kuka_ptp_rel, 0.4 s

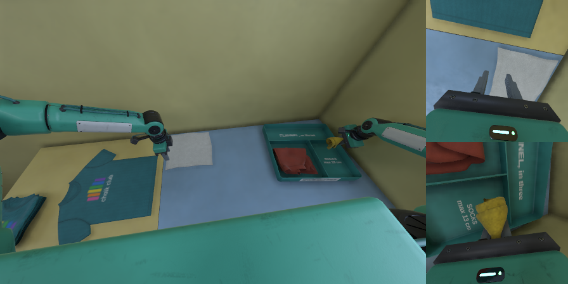R joints 55 82 -83 68 103 -43 75, 517 -758 97, 34 -2 -94, 94 -8 34, 14. L joints 96 35 -120 108 86 -63 -17, 530 156 152, 0 0 -100, 100 0 0, 40. Torso joints 704. Base. Head -8 52. Camera 129 -13 728, 61 -8 -79, -14 -99 0

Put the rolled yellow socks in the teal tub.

R: PTP_REL {A1 -3.57, A2 -2.04, A3 -0.47, A4 -2.02, A5 1.85, A6 6.41, A7 0.40}
R: GRIP(7.1)
L: PTP_REL {A1 0.03, A2 0.04, A3 0.00, A4 0.07, A5 -0.03, A6 0.00, A7 0.03}
